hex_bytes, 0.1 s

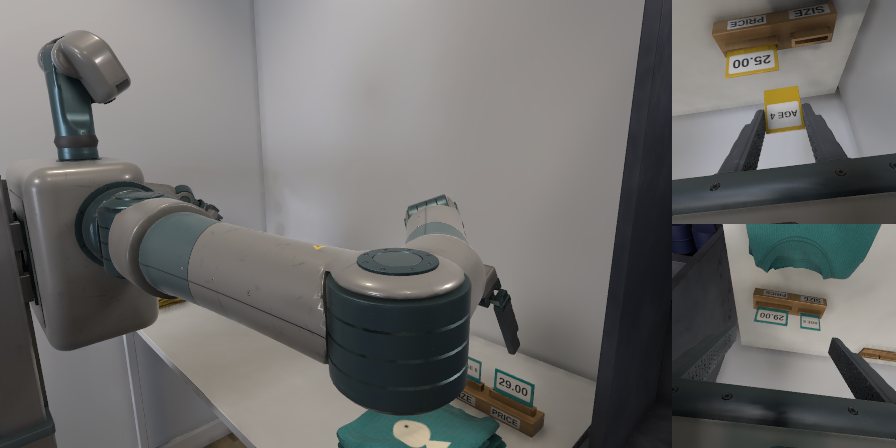R 241 362 709, 39 85 35, -67 0 74, 128. L -406 416 1620, 53 71 47, -66 0 75, 49. Base. Camera 582, 0 22 98, 100 2 0

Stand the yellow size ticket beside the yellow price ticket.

8008008008008008000008268907FC800800800A43800800800
